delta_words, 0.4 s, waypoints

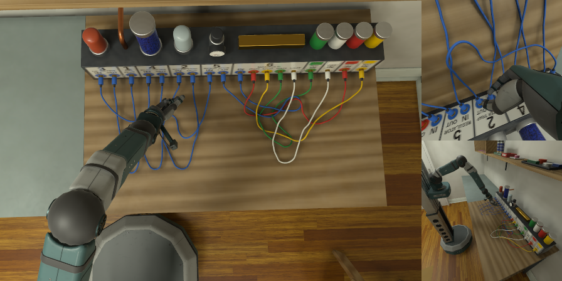R -94 1180 285, 66 36 66, -56 82 11, 7, tips 16 31 123, 16 61 124, 6 43 73. Base. Camera 1276, 1 99 13, 100 -1 0

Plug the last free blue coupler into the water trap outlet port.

R right 32 down 44 away 50 tipnear 5 ccw 10 tipright 8 open 3t500499501i500504501m500500502 B500500501
